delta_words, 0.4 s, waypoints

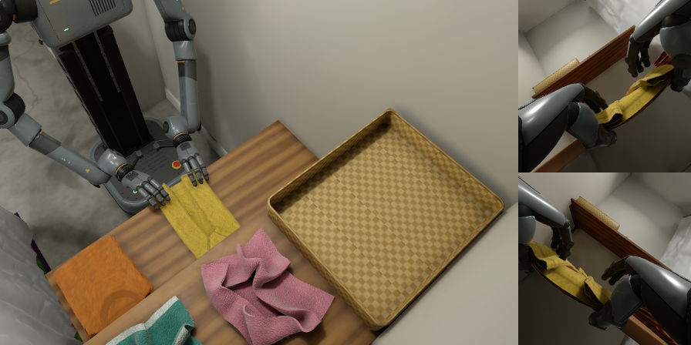R -293 1224 585, 62 57 -54, 44 -82 -36, 67, tips 17 6 124, 27 89 124, 6 91 124, -16 89 121. L -187 1238 667, 39 59 -71, -25 81 53, 46, tips 18 -22 124, 27 -80 125, 6 -88 124, -16 -90 121. Base. Camera 2010, 2 87 49, 100 -2 0

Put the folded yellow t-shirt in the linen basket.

R left 5 up 6 away 5 close 8t500501500i499494500m500494500r501495500 L left 6 up 9 away 8 tipaway 0 close 27t501488496i499512498m500514499r501509500 B500500500
